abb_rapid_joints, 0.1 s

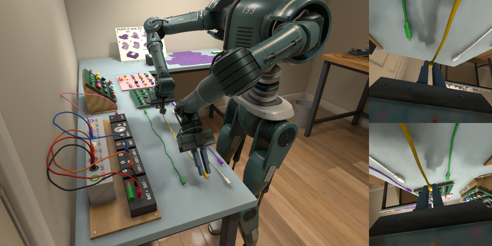R joints 82 29 -128 107 66 -96 -1, 351 -270 876, 0 -68 -74, 100 -1 1, 11. L joints 83 26 -128 106 70 -96 1, 348 253 878, -2 68 -73, -100 -2 0, 11. Torso joints 489. Base. Camera 609 776 1365, -31 -82 -48, -94 35 0
T_ROB_R: MoveAbsJ [82.3,28.9,-127.9,107.2,66.3,-96.1,-0.6], vmax, fine, tool0;
T_ROB_R: g_MoveTo 10.8;
T_ROB_L: MoveAbsJ [82.5,25.7,-127.7,106.2,69.5,-96.4,1.1], vmax, fine, tool0;
T_ROB_L: g_MoveTo 10.8;
Set_torso [488.5];
Set_base [0.0,0.0,0.0];

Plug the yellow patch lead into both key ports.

T_ROB_R: MoveAbsJ [89.1,36.5,-122.5,112.7,70.6,-95.3,-1.9], vmax, fine, tool0;
T_ROB_R: g_MoveTo 0.0;
T_ROB_L: MoveAbsJ [89.5,33.7,-122.6,113.2,74.2,-95.2,1.1], vmax, fine, tool0;
T_ROB_L: g_MoveTo 0.0;
Set_torso [486.2];
Set_base [0.1,0.0,0.0];
